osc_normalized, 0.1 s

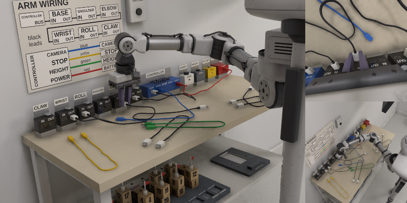R 764 167 51, 14 0 -99, -1 100 0, 17. Base. Camera -255 920 460, 72 -63 -31, -67 -74 -6

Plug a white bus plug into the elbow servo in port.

[0.012, 0.000, 0.000, 0.000, 0.000, 0.000, 1.00, 0.000, 0.000, 0.000]
